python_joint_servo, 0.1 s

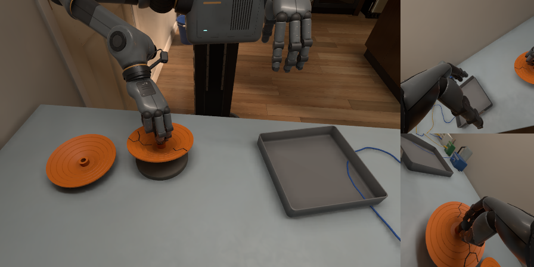R joints 50 96 -59 132 54 -39 42, 559 -236 85, 19 -3 -98, 88 45 16, 21, tips 16 28 123, 25 68 125, 6 64 124, -13 40 60. L joints 95 58 -59 121 77 -96 82, 520 27 276, 0 0 -100, -100 0 0, 96, tips 17 13 122, 29 -106 123, 6 -107 125, -18 -107 121. Torso joints 517. Base. Camera 976 -170 517, -68 6 -73, 9 100 0
right.servo_j([0.881, 1.680, -1.033, 2.308, 0.951, -0.675, 0.737])
right.gripper.move(0.021)
right.move_thumb(0.016, 0.028, 0.123)
right.move_index(0.025, 0.068, 0.125)
right.move_middle(0.006, 0.064, 0.124)
right.move_ring(-0.013, 0.040, 0.060)
left.servo_j([1.656, 1.009, -1.025, 2.115, 1.337, -1.677, 1.434])
left.gripper.move(0.096)
left.move_thumb(0.017, 0.013, 0.122)
left.move_index(0.029, -0.106, 0.123)
left.move_middle(0.006, -0.107, 0.125)
left.move_ring(-0.018, -0.107, 0.121)
torso.move(0.517)
base.move(0.000, 0.000, 0.000)

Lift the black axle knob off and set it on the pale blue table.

right.servo_j([0.972, 1.682, -1.049, 2.232, 1.410, -0.609, 0.122])
right.gripper.move(0.006)
right.move_thumb(0.018, 0.041, 0.120)
right.move_index(0.024, 0.058, 0.122)
right.move_middle(0.006, 0.059, 0.122)
right.move_ring(-0.013, 0.041, 0.058)
